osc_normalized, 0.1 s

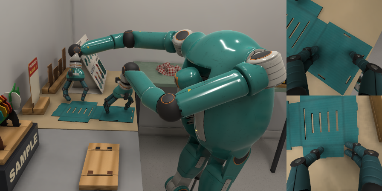R 525 -407 31, 9 36 -93, 90 -42 -8, 53, tips 0 -36 146, 12 35 146, -12 35 146. L 362 -242 27, 9 -42 -90, -99 -8 -7, 79, tips 0 49 146, 12 -47 147, -12 -47 147. Base. Camera 714 786 528, -40 -84 -37, -91 40 7

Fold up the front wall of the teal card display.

[0.000, 0.000, 0.000, 0.000, 0.000, 0.000, 0.16, 0.000, 0.000, 0.000, 0.000, 0.000, 0.000, 0.000, 0.000, 0.000, 0.001, 0.000, -0.024, 0.000, 0.000, 0.000, -0.26, 0.000, 0.000, 0.000, 0.000, 0.000, 0.000, 0.000, 0.000, 0.000, 0.000, 0.000, 0.000]
